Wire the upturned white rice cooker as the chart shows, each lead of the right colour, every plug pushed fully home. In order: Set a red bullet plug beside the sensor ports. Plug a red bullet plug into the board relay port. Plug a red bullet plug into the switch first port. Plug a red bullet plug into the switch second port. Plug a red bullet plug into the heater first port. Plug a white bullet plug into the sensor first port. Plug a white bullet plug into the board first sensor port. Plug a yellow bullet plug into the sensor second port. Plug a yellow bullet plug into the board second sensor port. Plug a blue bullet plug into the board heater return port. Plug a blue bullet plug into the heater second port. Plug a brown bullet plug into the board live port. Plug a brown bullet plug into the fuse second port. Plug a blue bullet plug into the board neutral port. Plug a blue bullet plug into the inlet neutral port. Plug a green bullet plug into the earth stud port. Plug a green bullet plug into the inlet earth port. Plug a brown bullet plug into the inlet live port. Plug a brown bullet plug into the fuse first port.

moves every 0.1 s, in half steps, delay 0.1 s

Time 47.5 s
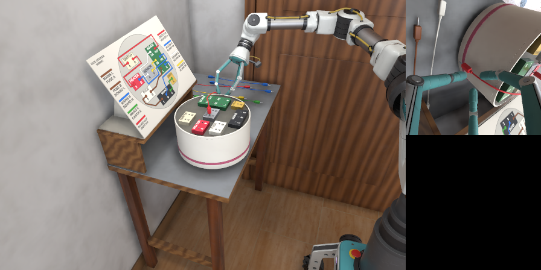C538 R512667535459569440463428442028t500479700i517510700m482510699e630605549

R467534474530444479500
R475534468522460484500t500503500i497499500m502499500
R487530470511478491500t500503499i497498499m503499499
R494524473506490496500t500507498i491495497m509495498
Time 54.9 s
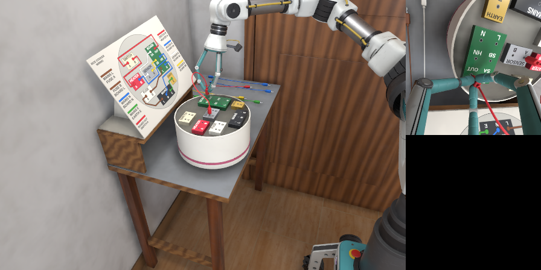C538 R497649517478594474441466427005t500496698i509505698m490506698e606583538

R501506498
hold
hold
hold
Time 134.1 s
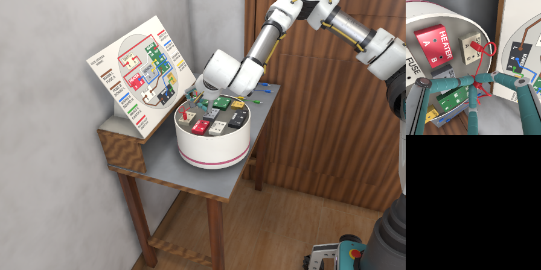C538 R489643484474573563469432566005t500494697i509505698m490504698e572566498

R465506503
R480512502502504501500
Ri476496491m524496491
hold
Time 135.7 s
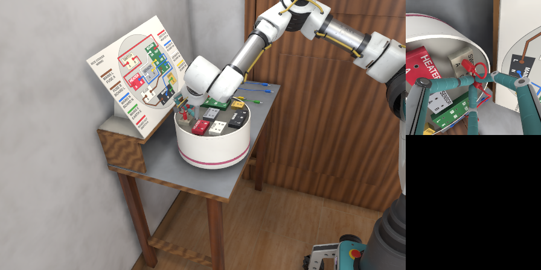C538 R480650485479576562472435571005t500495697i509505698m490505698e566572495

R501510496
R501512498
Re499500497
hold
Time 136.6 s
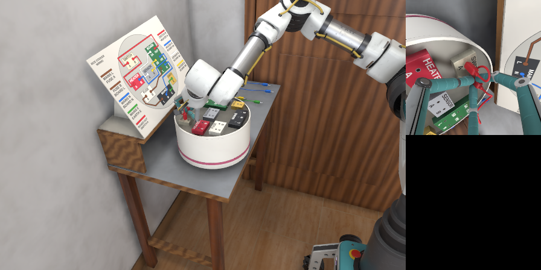C538 R480652485479576562473435570005t500495697i509505698m490505698e566572494

Ri501500500m499500500
R499498497498500499500t500498500i501501500m499501500
R499484497494500498500t500497500i501501499m500501499
R501470498487500496500t500497500i502502499m499501499
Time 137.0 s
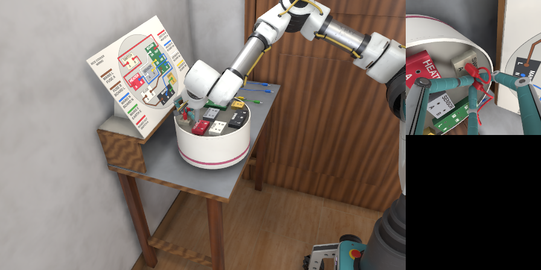C538 R480652485479576562472435571009t500494697i511506698m487506699e566573494

R499462502475500492500i502501500m499501499
R498458506464500488500t500499500i501500500
R498464512453498484500m500501500
R497470514447498482500t500495503i501501502m499501502
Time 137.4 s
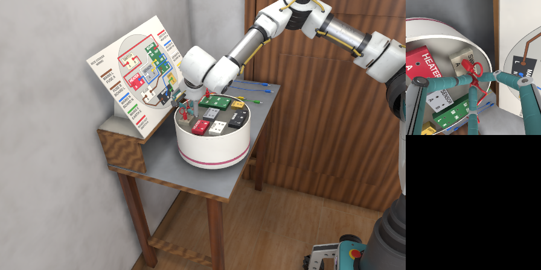C538 R480649485482582555471442576013t500491697i513507698m486507698e568572497

R499482516448498485500i499500502m501500502
R497490514454500487500t500500501i498499501m502499501
R499496510470500490500t500505500i495497500m504498500
R501498504t500505500i495497500m504498500
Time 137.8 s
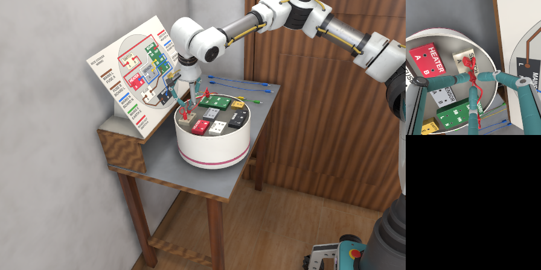C538 R480645485490596526466472590016t500487700i512507700m487507700e571575504

R503502499t500505500i495497500m504498500
R501502496t500505500i495497500m504498500
R501508498t500505500i495497500m504498500
R499512497t500501500i495497500m504498500
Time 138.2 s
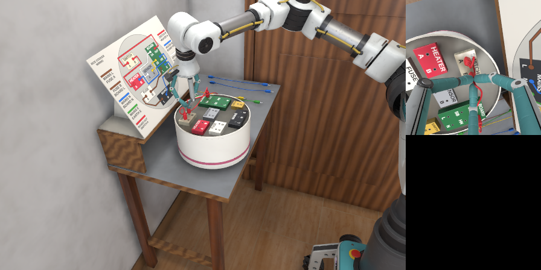C538 R480646486493598519465479591003t500494700i506504700m491505699e571576505

R499518497t500507497i491494496m509495496
R501522498t500508497i489494495m511494496
R501522498
R503522499e497508501
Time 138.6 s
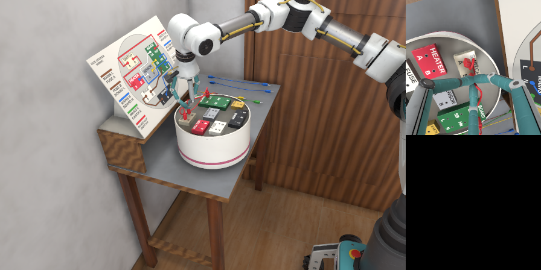C538 R479647486492598520465479591000t500497699i505503700m492505699e570577505

hold
hold
R503508499t500503498i494497497m507495497
R503502499t500498500i498499499m504497499
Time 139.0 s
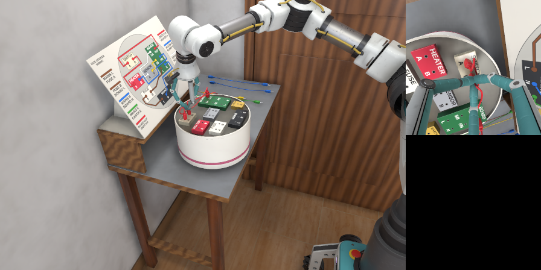C538 R480648486492598520465479591000t500497699i505503699m492506699e570577505

R501496498t500489501i507504500m496501500
R501490498t500484501i512507500m491504500
R501484498t500486500i512508500m490505500
R503478499t500494500i506504500m494503500
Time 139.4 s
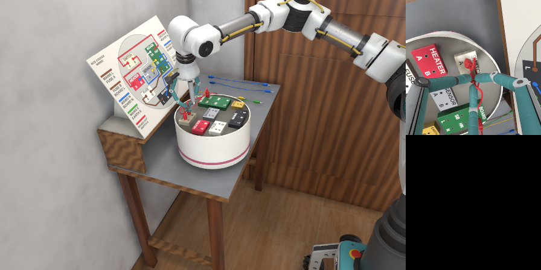C538 R480648486493598520465479591009t500490699i509505699m490506699e570577505

R503482497i501501500m499501500
Rt500501500i499499500
R501494496
hold
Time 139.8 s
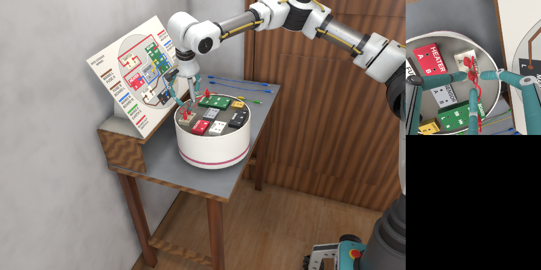C538 R480645486493598519465479591028t500480699i517510699m482510699e571576505

hold
hold
R502472494
R506442496500496500500
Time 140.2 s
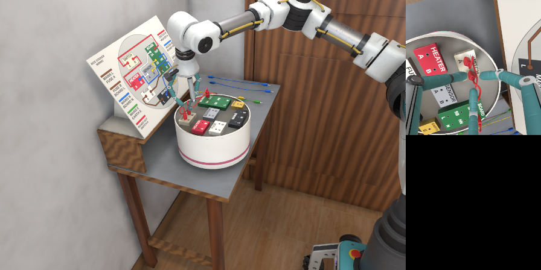C538 R480645486493598520465479591026t500481699i517509699m483510699e571576504

R518414515494472498500
R537408542487444494500e544476540
R552434577481418494500
R563470595477402492500
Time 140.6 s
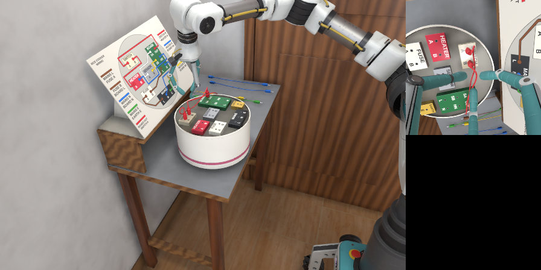C538 R482634488492598516453482587026t500481699i517509699m483510699e574572506

R567500603476394496500
R565512600477390501500
R565514596477390507500e572558586
R562514591478390514500t500496500i503502500m497501500e571550572
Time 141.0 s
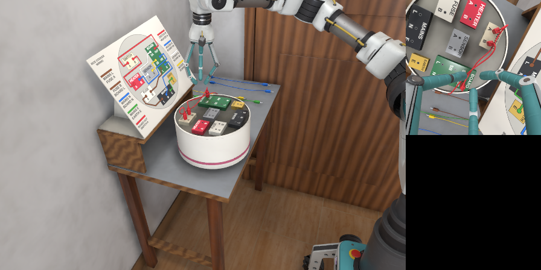C538 R493632505490599495409493541026t500481699i517509699m483510699e587577523

R560514590478390520500t500491500i508505500m492504500
R560516590479390525500t500486500i512507500m488507500
R562518593480392529500t500484500i514508500m486508500
R559524594478394533500t500484500i515509500m486509500
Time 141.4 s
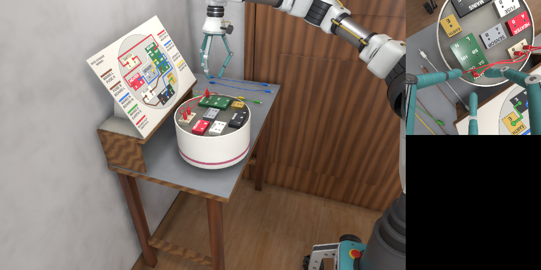C538 R503634520488596475403483482050t500468699i527515699m473515699e599586535

R559530596479396537500t500484500i515509500m486508500
R555538593479398544500i510506500m490506500e528552524
R551566580482400549500t500495500e526558522
R543594565482404553500e515566518
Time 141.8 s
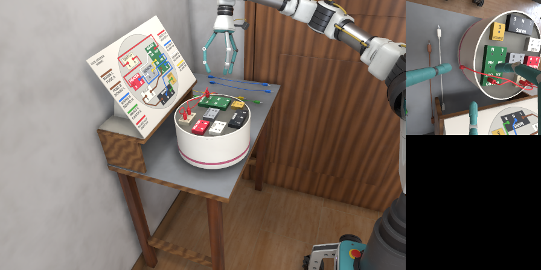C538 R512640535488589456435460436087t500450699i543525699m457525699e607595541

R528610535485422545500e507568511
R515612511488442536500e501562504
R504592495494466523500
R500568494
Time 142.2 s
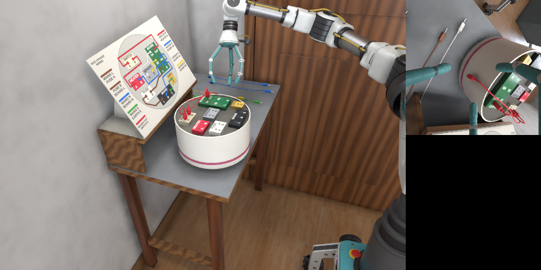C538 R516657540488581443479442421088t500450699i544525699m456525699e610605544

R501538496
hold
hold
hold
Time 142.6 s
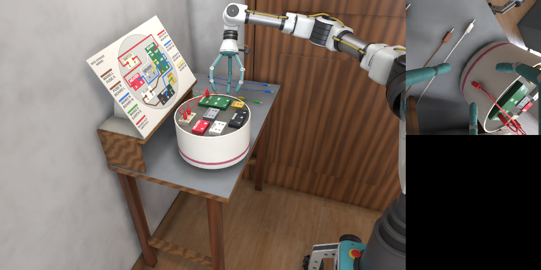C538 R516664540488581442485441421088t500450699i544525699m456525699e610610544

hold
R492504487497498508500t500506500i495497500m505497500
R480512477494496517500t500511500i490494500m510494500
R468524464489492532500t500512500i490494500m510494500
R460532457488488542500t500512500i490494500m510494500
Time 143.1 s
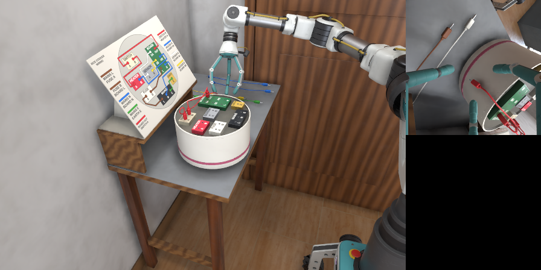C538 R513666538485579441489439422071t500458699i537521699m463521699e611611544

R463534452489490539500t500512500i490494500m510494500
R471528454492494529500t500512500i490494500m510494500
R483520463t500512500i490494500m511494500
R491514472t500512500i490494500m511494500
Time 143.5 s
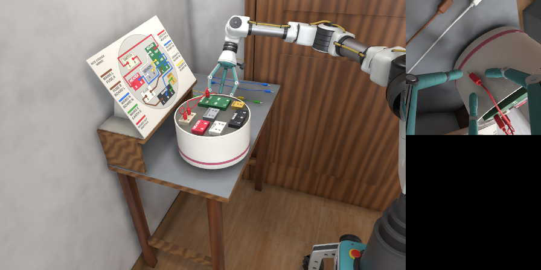C538 R506671530473571435506434425042t500474699i524514699m476514700e614617545

R496508480t500512500i490494500m510494500
R498504487t500506500i490494500m510494500
R501500492t500505500i496498500m504497500
Rt500503500i496498500m504498500
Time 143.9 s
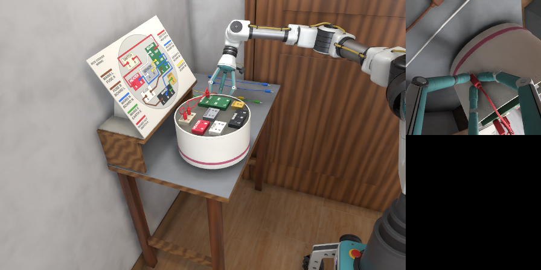C538 R505673527472570435507434425014t500487700i512506700m488506700e615618546

R501498496t500506498i493497497m507496497
Rt500510496i485492494m515492494
Rt500515494i480489491m521489490
Rt500512495
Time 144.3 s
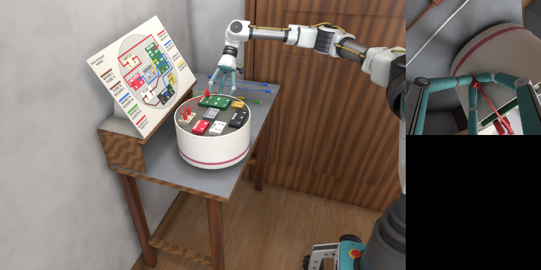C538 R505673527472570435507434425008t500492698i510505699m490504699e615619546

R501494496
R501490496i480491491
R501474498e492488497
R503458499i480492491m520491491
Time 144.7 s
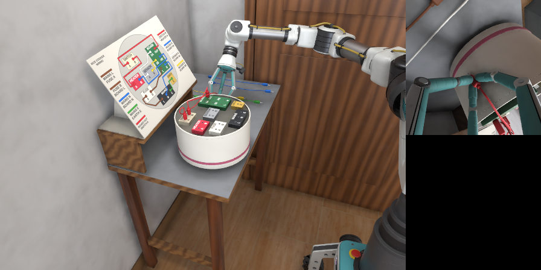C538 R505672527472570435507434425006t500493697i510504698m491504699e615618546

R504442501
R506436502
R506450502
hold
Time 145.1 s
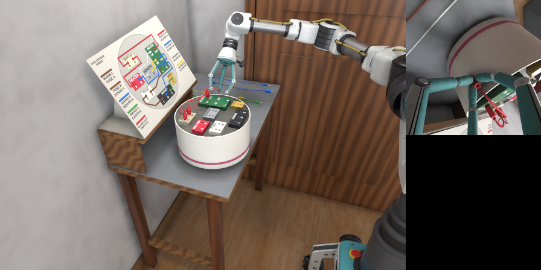C538 R505665528472570435507434425006t500493697i510504698m490504699e615615546

Rt500509497i480492492m521492491
R501496498
hold
Ri479493492
R503482499
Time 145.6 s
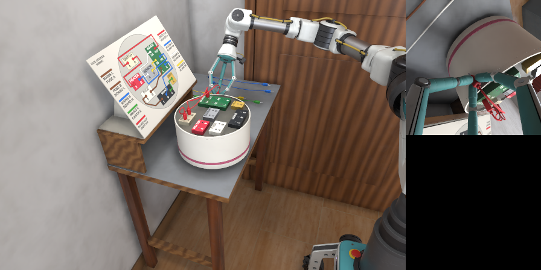C538 R506662528472570435507434425006t500493697i510504698m491504699e615614546

R505454504
R506414500501506496500e496468499
R506376489503516491500i479493491m522493491e500450500
R502354469506534483500e512438502
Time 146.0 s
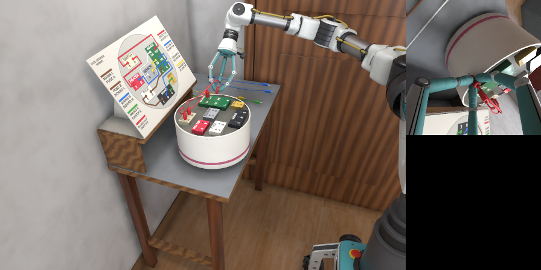C538 R506656529472571435506434425006t500493697i510505698m491504699e615612546

R498352449509552473500e515438501
R492372423508568469500e517440499
R483400395507580467500e504446495
R473434373506588468500e497446491
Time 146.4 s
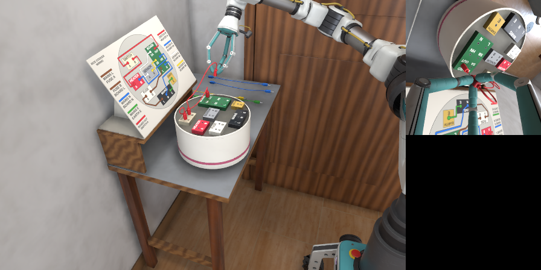C538 R505634523466577446479438425006t500493697i510505698m491505699e618602546

R468460358505594472500i478493491
R466478351503598478500
R465486347501598485500
R465488341499596491500t500507498i477493491m523493491
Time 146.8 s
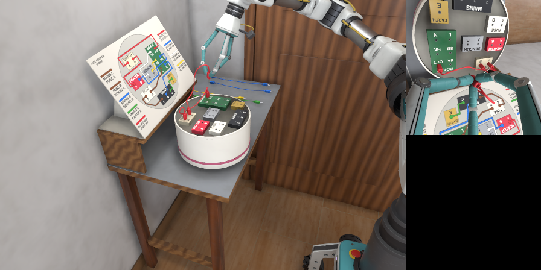C538 R500626504458585470434448445006t500494697i510505698m491505699e615592544

R463488334497590497500e403438438
R465506341496580499500i478494491
R465540359497564501500
R474574396497544503500m523494490
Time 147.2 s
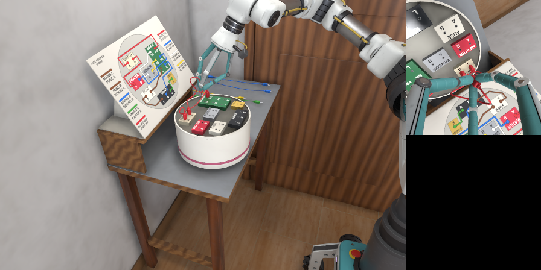C538 R493625476452587496413451491006t500494697i510505698m491505699e600583534

R487594439499524504500i477494491
R496588473t500506498e481536500
R503572492i478494491
R503548497
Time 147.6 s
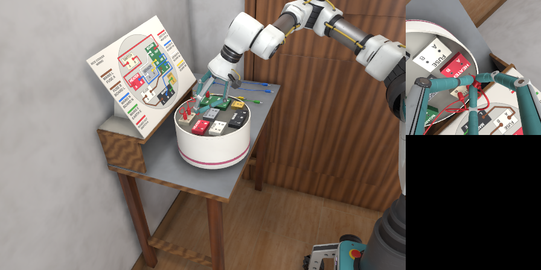C538 R490640466450587503413450504006t500494697i510505698m491505699e589585528

hold
hold
hold
Rt500505498
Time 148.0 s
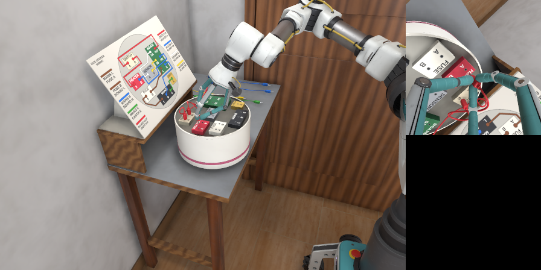C538 R490645466450587502413450504006t500494697i510505698m491505699e589587529

Rm523494490
R501498498501500498500
R501500498
R501504498501500498500i477495491
R501508498499500496500m523495491
R500512500
